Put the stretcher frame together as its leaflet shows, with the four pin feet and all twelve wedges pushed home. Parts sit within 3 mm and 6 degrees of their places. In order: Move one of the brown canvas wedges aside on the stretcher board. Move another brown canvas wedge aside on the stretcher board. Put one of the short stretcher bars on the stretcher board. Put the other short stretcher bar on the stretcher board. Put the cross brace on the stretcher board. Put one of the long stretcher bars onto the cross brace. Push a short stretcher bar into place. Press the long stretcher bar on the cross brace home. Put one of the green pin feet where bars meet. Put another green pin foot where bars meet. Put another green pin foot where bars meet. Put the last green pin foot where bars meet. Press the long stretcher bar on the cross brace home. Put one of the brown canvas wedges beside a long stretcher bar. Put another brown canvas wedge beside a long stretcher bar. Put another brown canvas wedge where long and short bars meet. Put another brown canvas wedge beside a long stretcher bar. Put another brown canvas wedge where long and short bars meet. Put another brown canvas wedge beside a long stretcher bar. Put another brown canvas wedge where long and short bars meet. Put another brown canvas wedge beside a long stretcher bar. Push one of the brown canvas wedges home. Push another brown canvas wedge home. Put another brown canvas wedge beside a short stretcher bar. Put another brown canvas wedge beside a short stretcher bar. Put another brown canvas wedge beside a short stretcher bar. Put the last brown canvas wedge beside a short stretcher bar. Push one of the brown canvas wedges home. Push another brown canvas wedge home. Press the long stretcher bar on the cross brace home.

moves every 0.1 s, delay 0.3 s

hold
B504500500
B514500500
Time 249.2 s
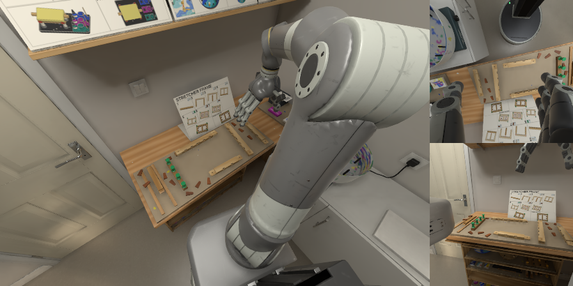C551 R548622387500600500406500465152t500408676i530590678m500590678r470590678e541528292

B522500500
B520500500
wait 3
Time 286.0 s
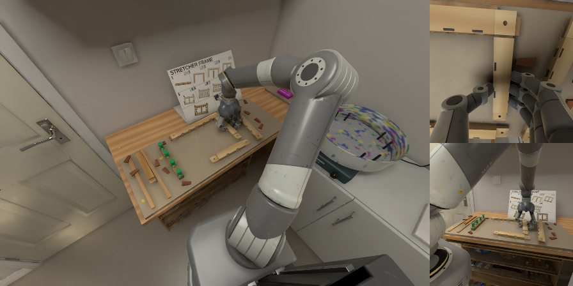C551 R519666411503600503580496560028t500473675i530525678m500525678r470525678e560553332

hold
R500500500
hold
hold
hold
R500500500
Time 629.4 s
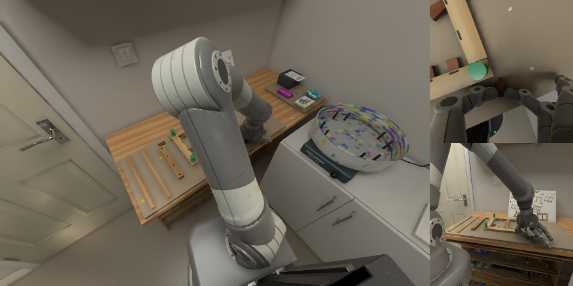C551 R542669387503596528597490523012t500481658i530610668m500516661r470615665e494539308

R491472485499487500500
R486474486498482499500
R474482491498475499500
R462490495498469498500
R454496498498466498500
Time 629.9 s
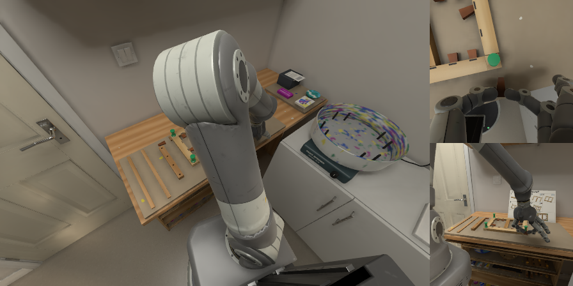C551 R539657380498596528590490543012t500481658i530608669m500516661r470608669e501531293

R450499500498464498500
R449499501498464498500
R448499501499464498500
R449500501499463498500e489504507
R449500501500463498500e484506509
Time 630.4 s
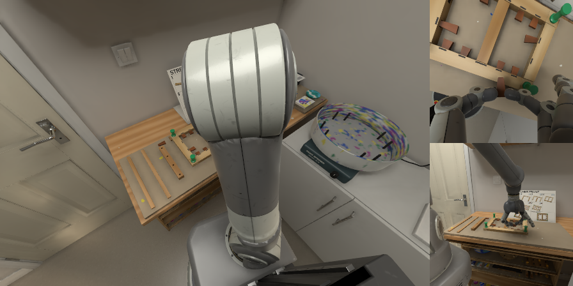C551 R517655379488597521551488585012t500481658i530608669m500516661r470608669e508528287

R449501502500465498500
R452503504500468498500
R458508507501473499500
R464513511501479500500
R470516514500485500500
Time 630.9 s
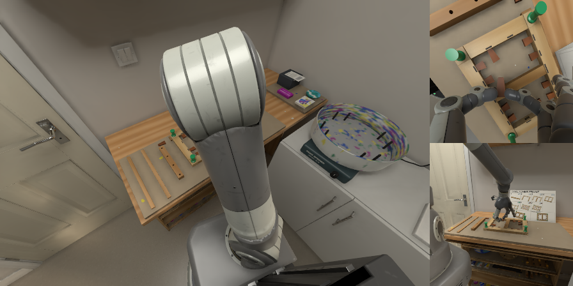C551 R488655379483598509484488598012t500481658i530608669m500516661r470608669e502531291

R474517515500489500500
R481514512501493501500t500503499m500494496
R488509508501496501500
R494504504
hold
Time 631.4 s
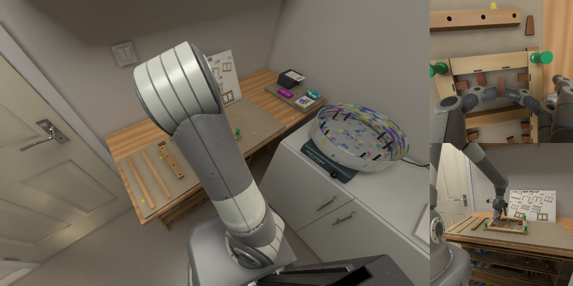C551 R470663386482598503452489587012t500481658i530608669m500516661r470608669e488539302

R500500501
hold
hold
hold
R499502499
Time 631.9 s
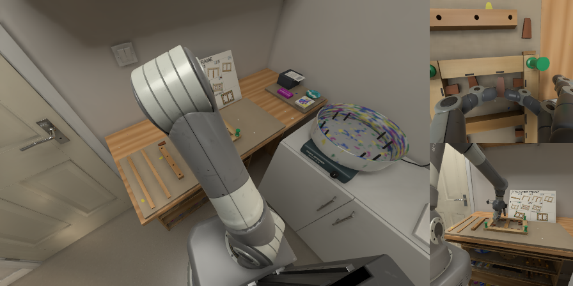C551 R468664387482598504451488586012t500480659i530608669m500515660r470608669e487540303

R498505499500499500500
R497506498500498500500m500495498
R496505497
R496503497
R495502497
R495501498
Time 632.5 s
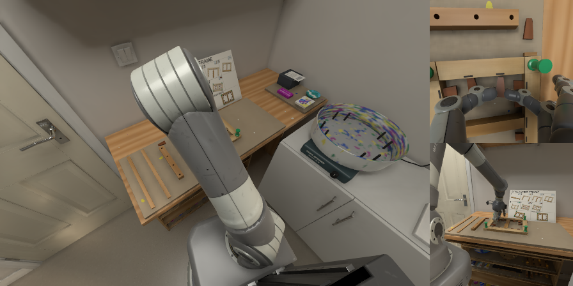C551 R467666386482598503449488585012t500480659i530608669m500515660r470608669e487541304

R496500499
R498500500
hold
hold
hold
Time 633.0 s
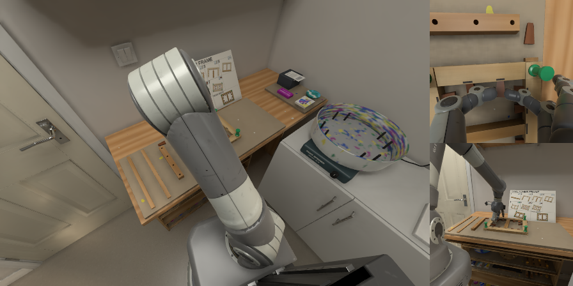C551 R465667385482598503449488585012t500480659i530608669m500515660r470608669e485541304

Rt500502499m500498499
R499499500t500499500m500499500
R499498500t500498500m500502500
R500498500t500497500m500503500
R500497500t500494500i500505497m500507500r500505497
R498493500500499499500t500496499i500510493r500510493e498499495
